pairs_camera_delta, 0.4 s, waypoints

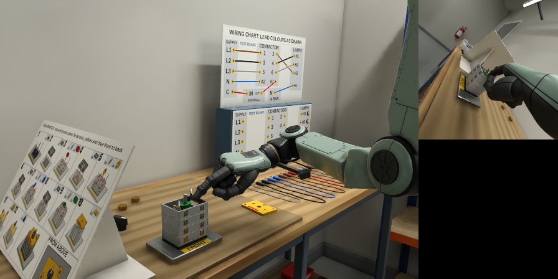R 22 155 842, -53 84 10, -76 -42 -50, 0, tips 42 93 113, 37 131 145, 7 48 78, -14 45 71. Base. Camera 399, 2 -98 -19

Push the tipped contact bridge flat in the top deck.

position x=+0 y=+2 z=+1 rotation rx=+0.0 ry=+0.1 rz=+0.0 thumb thumb_x=+0 thumb_y=+0 thumb_z=+0 index index_x=+0 index_y=+0 index_z=+0 middle middle_x=+0 middle_y=+0 middle_z=+0 ring ring_x=+0 ring_y=+0 ring_z=+1 | base forward=+0 left=+0 turn_left=+0.0
